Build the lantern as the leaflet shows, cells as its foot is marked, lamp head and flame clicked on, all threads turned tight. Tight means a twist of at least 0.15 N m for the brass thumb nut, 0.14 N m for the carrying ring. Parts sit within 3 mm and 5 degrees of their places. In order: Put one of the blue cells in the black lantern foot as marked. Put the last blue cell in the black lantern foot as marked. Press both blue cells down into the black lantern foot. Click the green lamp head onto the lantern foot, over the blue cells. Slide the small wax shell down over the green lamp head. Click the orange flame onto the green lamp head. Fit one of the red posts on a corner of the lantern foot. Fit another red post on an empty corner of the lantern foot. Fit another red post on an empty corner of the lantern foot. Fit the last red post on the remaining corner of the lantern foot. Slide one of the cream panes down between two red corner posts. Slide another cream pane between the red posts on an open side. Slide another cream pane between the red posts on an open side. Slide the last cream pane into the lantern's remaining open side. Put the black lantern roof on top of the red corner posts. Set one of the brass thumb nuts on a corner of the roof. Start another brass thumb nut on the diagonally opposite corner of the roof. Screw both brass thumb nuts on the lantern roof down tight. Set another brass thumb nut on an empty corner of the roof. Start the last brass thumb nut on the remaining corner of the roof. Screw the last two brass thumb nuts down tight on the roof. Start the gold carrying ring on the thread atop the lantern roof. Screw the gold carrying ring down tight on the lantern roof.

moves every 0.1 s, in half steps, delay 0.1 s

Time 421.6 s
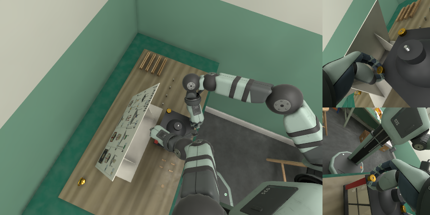C568 R551672305502600493522493403017t513522605i520552606m506552606r492534555e602600301 L510672287494600505568508427017t513476604i520446606m505447606r492466555e517573225

R502498500500586500500t501514496i499493497m499496497r500500497 L503500497500586500500t501486496i499506497m500507497
R502498498500590502500t502512497 L502498498500592500500r500500497
R502498498502594502500m500495498 L502498498500598500500t500492498i500505498m500505498
R502496498502600502500r500500498e586466517 L502498498500602500500r500500498
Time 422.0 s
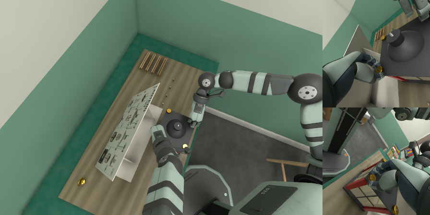C568 R551672305497600494459493409015t512524605i521551605m505552605r492534552e618592306 L510672287499600506511506401015t513474604i520446605m505447605r492466552e499580207

R502496498500604500500r500500498 L502498498502606500500r500500498
R502498498500606502500 L504498501502608500500r500500498
R502498498500606502500t503513496r500500498 L504498499502608500500t500490497r500500498
R503498497500606502500t503514496i498493498m499495498r500500498 L504498499500608500500t500488497i499505499m500506498r500500498
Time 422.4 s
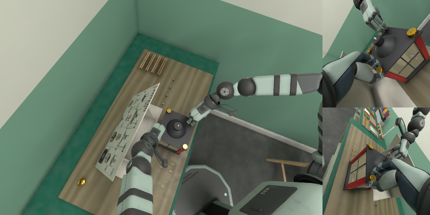C568 R551672305494600497408493463015t511524605i520551605m506552605r492534550e633585307 L510672287504600505439507421015t513475604i520446605m505447605r492466550e494587207

R503498497500606500500 L504498499500606500500t500487496r500499498
R501498496502606500500r500501498 L505498497500606500500
R501498496502604500500e440466458 L505498497500604500500r500499499
R500500498502602500500e425490469 L505498497498602500500r500499499
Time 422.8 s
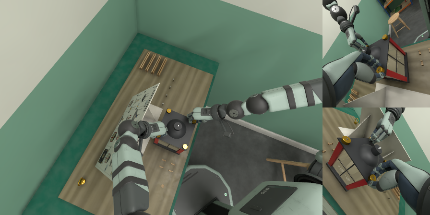C568 R551672305493600502407493536014t511525604i520552605m505552605r492534548e629577300 L510672288506600501401506485015t513474604i520446605m506447605r492465548e498592224

R500498498500600500500e409506467 L505498497498600500500
R500498498500598500500t504513496r500501500 L505498497500598500500
R501498496502592500500 L505498495500590502500
R501498496502586500500 L505498495500582502500
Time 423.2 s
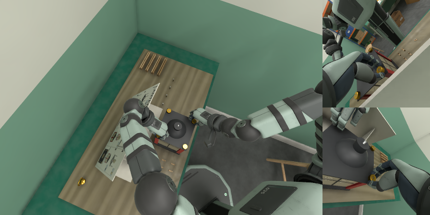C568 R551672305496600506451493587014t512525604i520552605m505552605r492535547e609577289 L510672288505600497415506552015t513474604i520447605m506447605r492465548e508599240

R501498496502568500500 L505498495498564502500
R502498498500546500500 L505498495498544500500
R502498498500524500500 L503498495500524500500
hold
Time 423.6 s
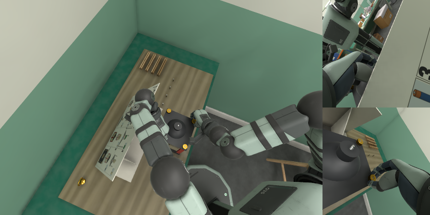C568 R551672305499600507485492599015t512525604i520552606m505552605r492535547e599579281 L510672288504600494438507578015t513475604i520447605m506448605r492465548e514601246

hold
hold
R502498498500496500500t501507498i499495499m500497499 L503498495498494502500t501493498i500502499m500503498
R502498498500490500500t500501500i500499500m500499500 L503498495498486502500t500499500i500501500m500501500
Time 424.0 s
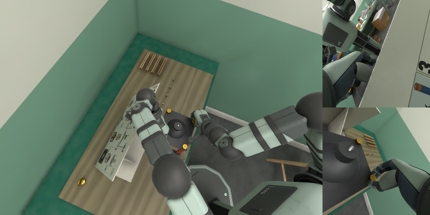C568 R551672305499600508485492599015t513525604i520552606m505552605r492535547e599579281 L510672288503600494439507579015t513475604i520447605m506448605r492465548e514601246

R502498498500472500500t500499500i500501500m500501500e525496526 L503498495500468500500t500501500i500499500m500499500
R502498498500450500500 L501498494500446500500
R503498497500424500500t500500499i500501500m500502500 L501498496500422500500i500498500m500498500
R502498498500404500500t500499500i500501500e603494572 L501498496500404500500t501500500i500498500
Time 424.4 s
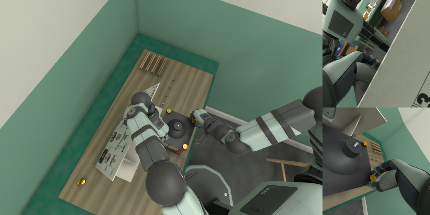C568 R551672305497600507453493588019t513523604i520554606m505554606r492535547e608577288 L510672287505600496415507553019t512478605i520446605m506446605r492465548e508599240

R504498499500398500500t500496500i500504500m500504500e608492559 L503496497500398500500t501502500i500496500m500496500
R504496499500400502500e598498547 L503496497500400500500i500497500
R502496498498400502500t500498500r500500501 L502496498500400500500m500498500
R502498500498396500500i500502500r500499504 L500498498502398500500m500498500r500501502e462474412
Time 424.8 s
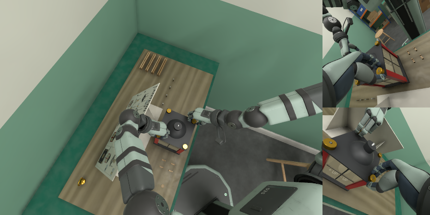C568 R551671304494600503407493535025t513519604i520557606m505557606r492536548e629577300 L510671287506600500402506482024t513479605i520442605m506443605r492465548e498592223

R502500502500390500500t500501500r500498505 L502498498502394500500m500499500r500501504
R500498502500388502500r500498505 L500498498500392500500r500501505
R500498500500388502500r500499504 L500498498500390500500r500501505
R502500500500386500500r500500503 L502498498500388500500r500500504
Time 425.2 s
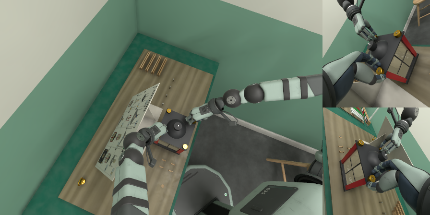C568 R551671305493600497409493458025t513520604i520558606m505558606r492533553e632586307 L510672287504600505442506419025t513479605i520442605m506442605r492466553e494586206

R502500498500388500500 L502498498500388502500r500500503
R502500498500390500500 L502498498502390502500
R502500498500396500500 L502498500502396502500e543466546
R504498499500402498500 L502498500502402500500
